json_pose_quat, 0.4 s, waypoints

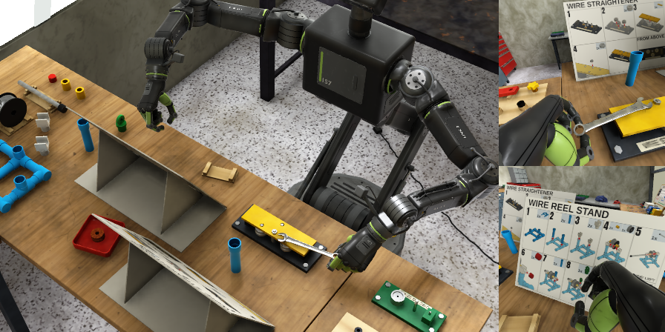R 555 -282 146, 2 52 -86, 100 -1 1, 8, tips 18 31 107, 18 63 108, 7 44 74, -10 40 66, -22 39 59. L 578 305 40, 10 -51 -85, -99 -12 -5, 6, tips 20 -31 107, 18 -59 106, 6 -46 62, -11 -43 55, -22 -42 50. Base. Camera 1493 802 1497, -52 -44 -73, -63 78 -2
{"right": {"position": [0.555, -0.282, 0.146], "rotation": [0.185, -0.681, -0.681, -0.196], "gripper": 0.008, "thumb": [0.018, 0.031, 0.107], "index": [0.018, 0.063, 0.108], "middle": [0.007, 0.044, 0.074], "ring": [-0.010, 0.040, 0.066], "little": [-0.022, 0.039, 0.059]}, "left": {"position": [0.578, 0.305, 0.040], "rotation": [0.160, 0.717, -0.643, 0.217], "gripper": 0.006, "thumb": [0.020, -0.031, 0.107], "index": [0.018, -0.059, 0.106], "middle": [0.006, -0.046, 0.062], "ring": [-0.011, -0.043, 0.055], "little": [-0.022, -0.042, 0.050]}, "base": [0.000, 0.000, 0.000]}

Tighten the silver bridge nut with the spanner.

{"right": {"position": [0.554, -0.282, 0.146], "rotation": [0.184, -0.681, -0.681, -0.196], "gripper": 0.007, "thumb": [0.018, 0.032, 0.106], "index": [0.018, 0.062, 0.108], "little": [-0.021, 0.039, 0.059]}, "left": {"position": [0.567, 0.301, 0.040], "rotation": [0.154, 0.738, -0.619, 0.222], "gripper": 0.000, "thumb": [0.019, -0.036, 0.104], "index": [0.020, -0.051, 0.102], "ring": [-0.010, -0.043, 0.055]}}
